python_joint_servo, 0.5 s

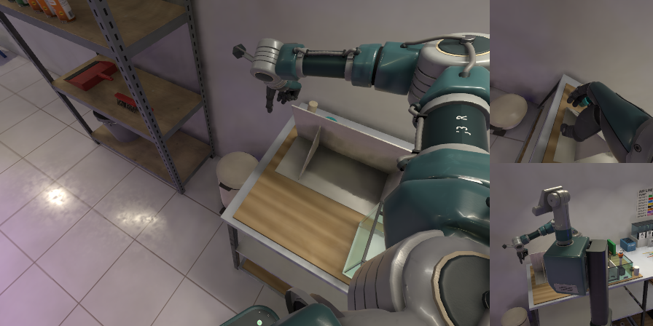R joints 90 60 -106 91 54 -80 108, 583 -395 204, 4 5 -100, 38 -93 -3, 45, tips 15 17 124, 24 77 126, 6 77 125, -10 40 66, -22 39 60. Torso joints 772. Base. Head -28 54. Camera 118 -40 704, 51 -27 -82, -47 -88 0
arm.servo_j([1.576, 1.053, -1.844, 1.590, 0.942, -1.397, 1.882])
arm.gripper.move(0.045)
arm.move_thumb(0.015, 0.017, 0.124)
arm.move_index(0.024, 0.077, 0.126)
arm.move_middle(0.006, 0.077, 0.125)
arm.move_ring(-0.010, 0.040, 0.066)
arm.move_little(-0.022, 0.039, 0.060)
torso.move(0.772)
base.move(0.000, 0.000, 0.000)
head.move(-0.490, 0.949)

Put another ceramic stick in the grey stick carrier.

arm.servo_j([1.580, 1.055, -1.885, 1.246, 1.002, -1.274, 1.686])
arm.move_index(0.024, 0.076, 0.126)
arm.move_middle(0.006, 0.076, 0.125)
arm.move_ring(-0.010, 0.041, 0.066)
arm.move_little(-0.021, 0.039, 0.060)
torso.move(0.770)
